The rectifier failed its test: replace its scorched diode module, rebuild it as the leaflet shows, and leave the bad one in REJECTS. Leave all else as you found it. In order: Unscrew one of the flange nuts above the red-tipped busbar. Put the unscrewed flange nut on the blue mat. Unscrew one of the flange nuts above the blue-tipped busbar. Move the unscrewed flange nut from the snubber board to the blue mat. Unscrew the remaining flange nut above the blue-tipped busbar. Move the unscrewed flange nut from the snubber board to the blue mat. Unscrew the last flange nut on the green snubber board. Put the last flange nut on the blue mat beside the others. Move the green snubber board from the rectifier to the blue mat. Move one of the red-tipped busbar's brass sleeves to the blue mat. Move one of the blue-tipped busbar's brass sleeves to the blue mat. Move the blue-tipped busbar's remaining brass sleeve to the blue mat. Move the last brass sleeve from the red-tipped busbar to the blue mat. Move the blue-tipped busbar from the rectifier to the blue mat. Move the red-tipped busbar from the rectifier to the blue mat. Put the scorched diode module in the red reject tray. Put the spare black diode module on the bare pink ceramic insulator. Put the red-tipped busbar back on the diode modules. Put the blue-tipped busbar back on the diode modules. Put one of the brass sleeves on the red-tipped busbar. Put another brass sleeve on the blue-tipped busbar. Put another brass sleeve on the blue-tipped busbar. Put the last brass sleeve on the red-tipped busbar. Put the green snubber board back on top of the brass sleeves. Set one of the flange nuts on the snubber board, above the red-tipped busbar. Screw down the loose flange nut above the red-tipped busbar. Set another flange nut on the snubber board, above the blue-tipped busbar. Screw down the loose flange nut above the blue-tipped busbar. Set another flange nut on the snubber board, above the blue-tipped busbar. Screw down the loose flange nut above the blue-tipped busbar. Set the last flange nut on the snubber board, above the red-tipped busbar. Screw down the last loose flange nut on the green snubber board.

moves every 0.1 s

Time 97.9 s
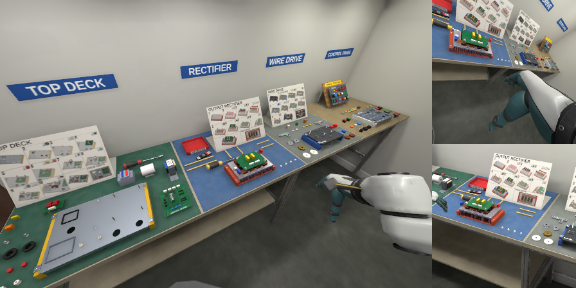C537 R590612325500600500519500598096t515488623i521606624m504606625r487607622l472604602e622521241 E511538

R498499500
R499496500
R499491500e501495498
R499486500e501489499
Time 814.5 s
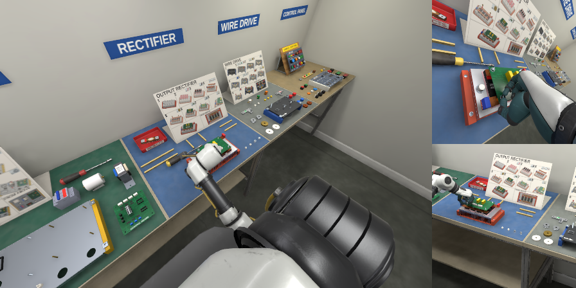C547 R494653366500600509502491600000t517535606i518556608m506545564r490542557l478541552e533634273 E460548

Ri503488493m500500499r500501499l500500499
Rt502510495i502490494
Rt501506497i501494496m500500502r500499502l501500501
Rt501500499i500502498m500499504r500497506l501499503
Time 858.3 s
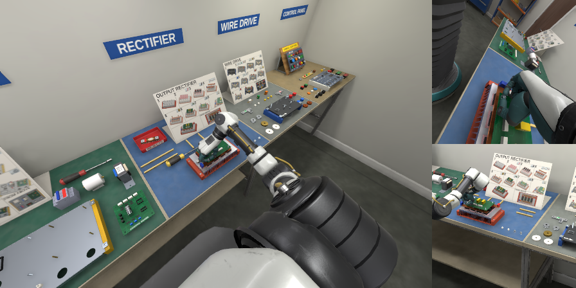C547 R491654365493600496415492449002t517534606i518557608m507544571r490540563l479539557e555614315 E460548

R500499500500525500500m500500497r500500497
R501500500500545500500m500500497l500500498
R501500500500552500500m500500497r500500497l500500498
R501500499500551500500
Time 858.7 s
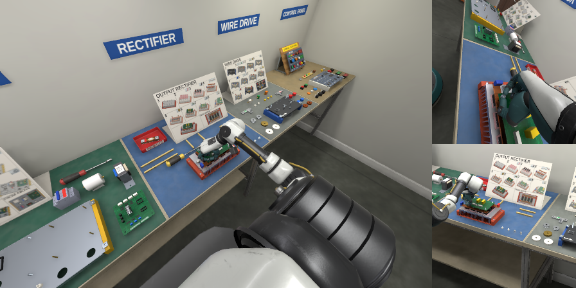C547 R492654366492600499400492497001t518534606i518557608m507544568r491540560l479540554e569613308 E460548

R501500499501549500500m500500497r500501497l500501498
R500500499501547500500
R500500499501546500500t501512493i503487492m500500497r499501498l500501498
R500500499501546500500
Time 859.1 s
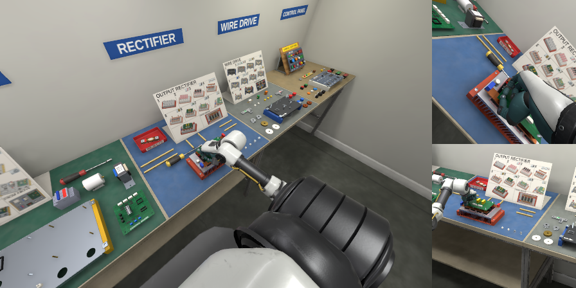C547 R492654366493600505421492561001t518534606i518557609m507544564r490541557l479541552e567622292 E460548

R500500499501546500500
R500499499500547500500m500501499r500502499
R500499498500548499500
R500499498500546499500
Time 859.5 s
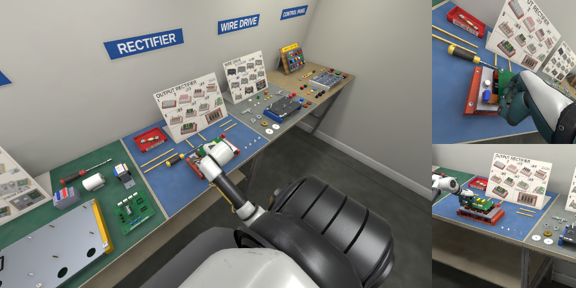C547 R493654366497600508476492597002t518534606i518557609m507545563r490543556l478541551e543633276 E460548

R500499498501530499500
R500499499501513499500
hold
Rt501511494i502488492l500501500
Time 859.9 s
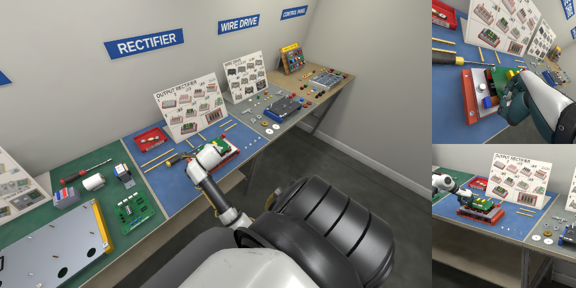C547 R493654366500600509502491600002t517534606i518557609m507545563r490543556l478541551e533634273 E460548

Rt501509496i502490495
Rt500503499i498496498l500499500
Rt500499500i493502500l500499500
Rt500496501i497503499
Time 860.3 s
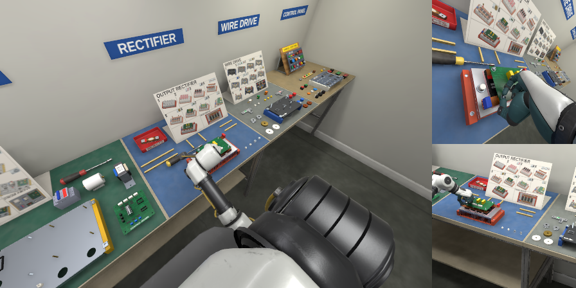C547 R493654366500600509502491600002t517534606i519557609m507545563r490543556l478541551e533634273 E460548

Rt500495501i499504500
Rt500496500
Ri500502500
hold
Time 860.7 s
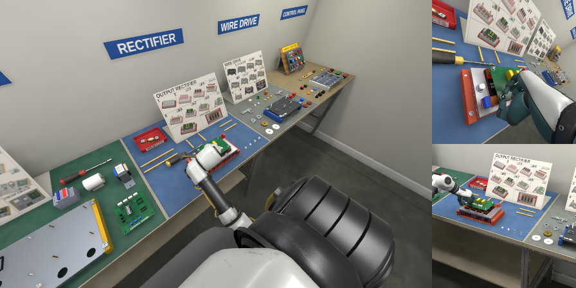C547 R493654366500600509502491600008t517530606i518561609m507545563r490543556l478541551e532634273 E460548

R499499499500497500500
R499498500500480500500
R499496501500462500500
R499496501500454500500t500501500i499502500m500499502r500499502l501500501
